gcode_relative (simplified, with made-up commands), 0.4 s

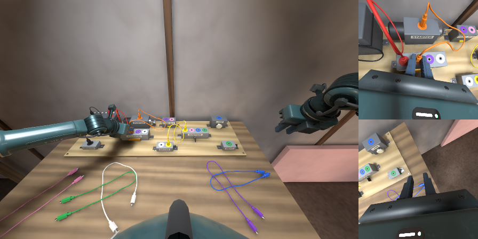R 436 -384 214, 41 -11 -91, -26 -97 0, 26. L 583 262 84, 68 -19 -71, -26 -97 0, 13. Base. Head 0 38. Camera 115 0 513, 79 0 -62, 0 -100 0

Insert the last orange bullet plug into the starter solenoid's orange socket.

T2 G91 G1 X-0.9 Y-0.1 Z-9.9 A0.0 B0.0 C0.0 S0.0
